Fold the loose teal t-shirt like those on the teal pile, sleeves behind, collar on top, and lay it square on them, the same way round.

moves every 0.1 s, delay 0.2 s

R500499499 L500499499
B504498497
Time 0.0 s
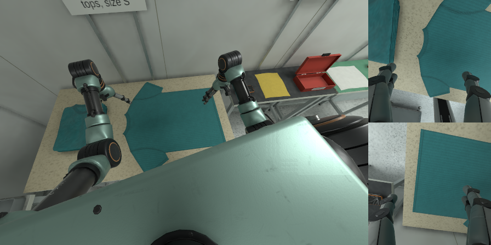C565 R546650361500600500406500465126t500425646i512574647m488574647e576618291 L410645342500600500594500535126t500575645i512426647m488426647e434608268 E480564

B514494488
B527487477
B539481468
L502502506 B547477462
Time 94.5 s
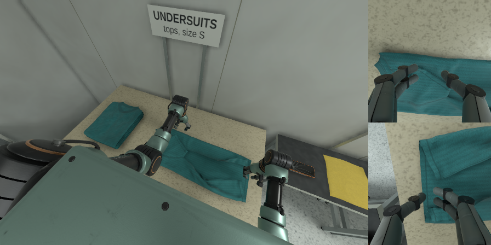C557 R583686299495600496404497527014t500484645i512515646m488515646e564631224 L481680361499600500596501473045t500531646i512469647m488470647e459622284 E516556

hold
hold
hold
hold
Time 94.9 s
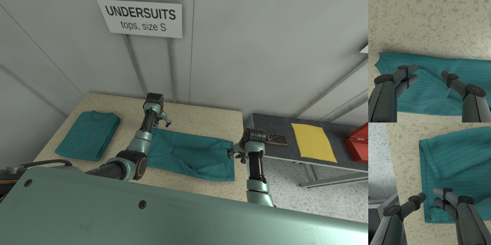C558 R573685309496600495401497514014t500484645i512515646m488515646e564630233 L464679357499600500599501486045t500531646i512469647m488470647e452622279 E509557

hold
R498498500500502501500t500495500i500505500m500505500 L502498500501501499500t500496500i500504500m500504500
R497496501499504502500t500489500i500511500m500511500 L505496501501503499500t500495499i500503499m500503499
R495494503499507503500 L508495503502505499500t500487497i500509498m500509498
R493492505498509504500 L511493505502506498500t500497499i500502500m500502500
R491489506497510505500t500497500 L516491506503508497500t500491498i500507499m500507499
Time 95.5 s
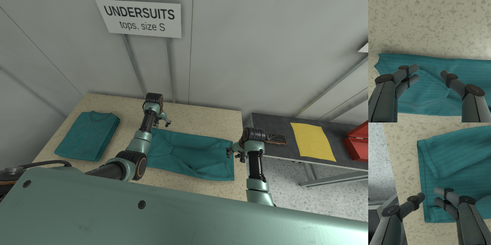C558 R572684310494600494402495518026t500478645i512521646m488521646e565630234 L465678358500600501599500483039t500528645i512472646m488472646e453622279 E509557

R489487508497512506500 L520489508504510497500t500505501i500499501m500498501
R487485510497514506500 L522487510505512497500
R486484511497514506500 L523486511505513497500
R485484510497514506500 L524486510505513496500
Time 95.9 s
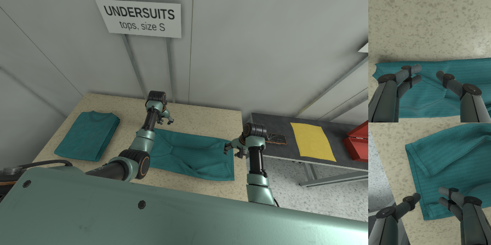C558 R568680313485599492407489535035t500473645i512526646m488525646e565629240 L473675362505600506595497470029t500523644i512476646m488477646e457620280 E509557

R484483510497514507500 L525486510505513496500
R485483510497513506500 L524486511505513496500
R485483511497513506500 L524486511505514496500
R485483511497513506500 L525486511505514496500
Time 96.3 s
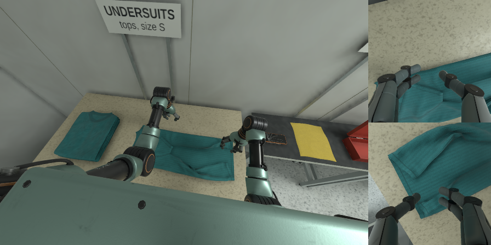C558 R561673318474596492417483554036t500473645i512526646m488526646e565628245 L483669367511599511588495452036t500527645i512475646m488474646e461618282 E509557

R485484510497512506500 L524486511505513496500
R485484511498512506500 L524486511505513496500
R485484510498512506500 L524486511505513496500
R484483510498512506500 L524486511505514496500
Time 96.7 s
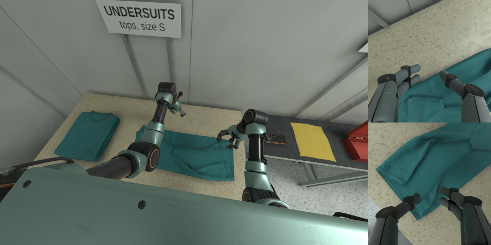C558 R555666323465593493430479569036t500473645i512526646m488526646e564627249 L494664372519597515576495435036t500527645i512475646m488474646e465614286 E509557

R484483510497512505500 L524486510505514496500
R485483510497512505500 L524486511505513496500
R485483510497512506500 L524487511505513496500
R486485510498511505500 L521488510504512497500
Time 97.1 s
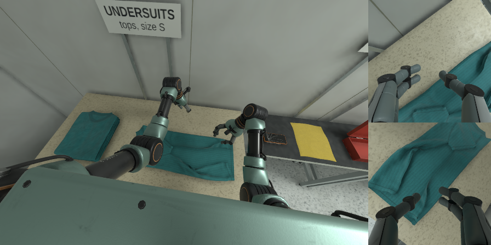C558 R548660327457590496446477581036t500473645i512526646m488526646e562626253 L505658377528595517561496421036t500527645i512475646m488474646e469609291 E509557

R487487509498509504500 L520488509504511497500
R489488507499508504500 L517489507504509497500
R492490504499506503500 L513492505503507497500
R494493502499504502500 L509494503502505498500
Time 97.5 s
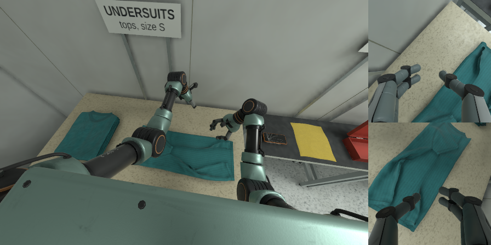C558 R542653332450587501462477589036t500473645i512526646m488526646e560625255 L515653382536592517545499411036t500527645i512475646m488474646e471604296 E509557

R495495502499503501500 L505495502501503499500
L502497500
L500498499
hold
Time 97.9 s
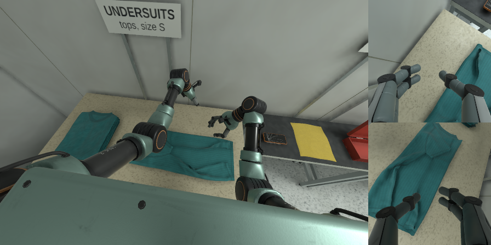C558 R540651334448586502466477591036t500473645i512526646m488526646e559624257 L518652384538591517541500409036t500527645i512475646m488474646e471602298 E509557

hold
L499499499501501500500 B499501497
B497504487
L499499498500500500500 B493508473
